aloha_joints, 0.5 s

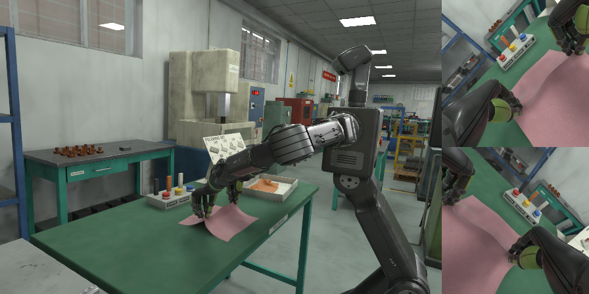R joints 67 -13 -94 79 -150 87 -89, 429 191 58, 1 1 -100, 100 7 2, 0, tips 15 39 126, 22 54 127, 3 52 127, -12 47 122, -28 49 110. L joints 74 83 -100 109 60 -30 26, 440 383 58, 3 0 -100, -96 26 -2, 0, tips 16 -40 126, 21 -49 125, 4 -51 127, -13 -47 122, -28 -49 109. Torso joints 458. Base. Camera -117 1206 472, 52 -84 -16, -85 -53 5
[1.284, 1.453, -1.748, 1.911, 1.049, -0.516, 0.461, 0.00, 0.016, -0.040, 0.126, 0.021, -0.049, 0.125, 0.004, -0.051, 0.127, -0.013, -0.047, 0.122, -0.028, -0.049, 0.109, 1.167, -0.225, -1.639, 1.380, -2.626, 1.516, -1.549, 0.00, 0.015, 0.039, 0.126, 0.022, 0.054, 0.127, 0.003, 0.052, 0.127, -0.012, 0.047, 0.122, -0.028, 0.049, 0.110, 0.458, 0.000, 0.000, 0.000]

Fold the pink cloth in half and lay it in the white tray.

[1.391, 1.536, -1.664, 2.007, 1.202, -0.661, 0.356, 0.00, 0.016, -0.058, 0.119, 0.020, -0.040, 0.121, 0.004, -0.044, 0.124, -0.013, -0.047, 0.122, -0.028, -0.049, 0.109, 1.301, -0.221, -1.584, 1.478, -2.525, 1.621, -1.543, 0.00, 0.016, 0.057, 0.120, 0.020, 0.043, 0.123, 0.004, 0.044, 0.123, -0.012, 0.046, 0.122, -0.028, 0.049, 0.110, 0.458, 0.000, 0.000, 0.000]
